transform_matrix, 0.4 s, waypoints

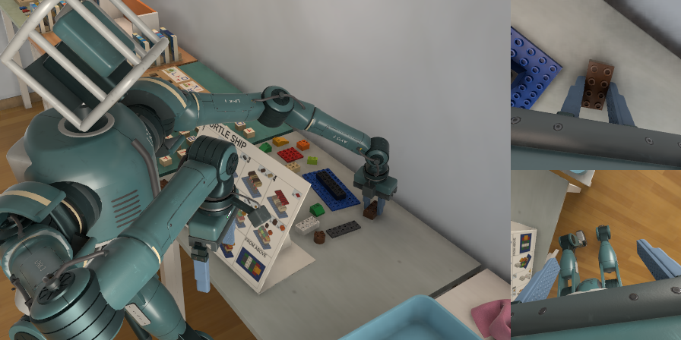R 330 -124 1112, 0 0 -100, 0 -100 0, 110. L 547 542 780, 6 14 -99, 94 -35 1, 31. Base. Camera 602 -789 1795, -24 79 -57, 95 30 1
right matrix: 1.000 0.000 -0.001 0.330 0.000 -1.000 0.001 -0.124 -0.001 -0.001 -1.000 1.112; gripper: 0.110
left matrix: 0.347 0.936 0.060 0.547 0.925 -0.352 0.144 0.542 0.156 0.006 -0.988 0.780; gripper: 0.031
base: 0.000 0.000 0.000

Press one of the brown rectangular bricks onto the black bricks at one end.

left matrix: 0.434 0.898 0.075 0.528 0.887 -0.440 0.138 0.548 0.157 0.006 -0.988 0.814; gripper: 0.018
